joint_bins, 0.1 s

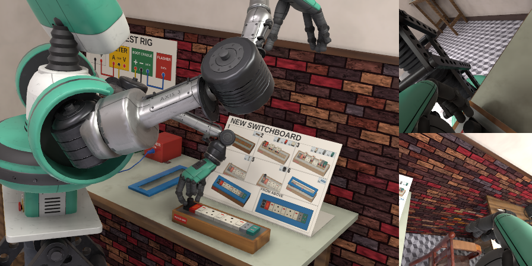R joints 122 37 -70 86 -97 105 -133, 475 -148 606, 0 0 -100, 100 0 0, 96, tips 15 -12 123, 21 106 124, 4 106 125, -13 107 122, -28 104 102. L joints 72 38 -92 70 104 -101 -143, 419 230 71, -1 -1 -100, 100 9 -1, 30, tips 15 -24 124, 23 -69 125, 7 -70 126, -10 -40 65, -21 -39 59. Torso joints 355. Base. Camera -129 -1068 744, 38 87 -31, 92 -38 6

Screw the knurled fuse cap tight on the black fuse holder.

128 128 128 128 128 128 128 255 128 128 128 128 128 128 128 128 128 128 128 128 128 128 128 126 138 129 133 141 145 156 79 128 128 128 128 128 128 128 128 128 128 128 128 128 128 128 128 128 128 128
